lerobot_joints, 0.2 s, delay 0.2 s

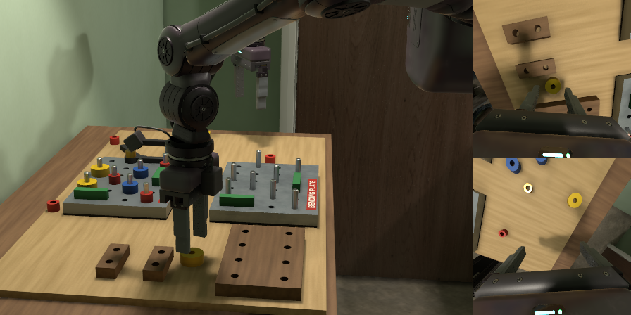R joints 121 61 -134 108 -70 8 -77, 444 -334 119, 0 0 -100, 50 -87 0, 110. L joints 104 50 -126 100 -64 4 -56, 473 273 56, 0 0 -100, -26 -97 0, 50. Torso joints 778. Base. Camera 297 1242 523, 11 -94 -33, -99 -11 0
{"right_j1.pos": 120.9, "right_j2.pos": 61.4, "right_j3.pos": -134.1, "right_j4.pos": 108.1, "right_j5.pos": -70.1, "right_j6.pos": 8.4, "right_j7.pos": -77.2, "right_grip.pos": 100, "left_j1.pos": 103.7, "left_j2.pos": 49.6, "left_j3.pos": -125.8, "left_j4.pos": 100.1, "left_j5.pos": -63.5, "left_j6.pos": 4.3, "left_j7.pos": -56.2, "left_grip.pos": 46, "t1.pos": 777.6, "forward.pos": 0.0, "left.pos": 0.0, "turn_left.pos": 0.0}

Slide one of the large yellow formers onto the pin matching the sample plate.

{"right_j1.pos": 121.0, "right_j2.pos": 61.3, "right_j3.pos": -134.1, "right_j4.pos": 108.1, "right_j5.pos": -70.1, "right_j6.pos": 8.5, "right_j7.pos": -77.3, "right_grip.pos": 100, "left_j1.pos": 102.6, "left_j2.pos": 49.0, "left_j3.pos": -125.9, "left_j4.pos": 99.3, "left_j5.pos": -62.6, "left_j6.pos": 3.9, "left_j7.pos": -56.2, "left_grip.pos": 46, "t1.pos": 777.4, "forward.pos": 0.0, "left.pos": 0.1, "turn_left.pos": 0.0}
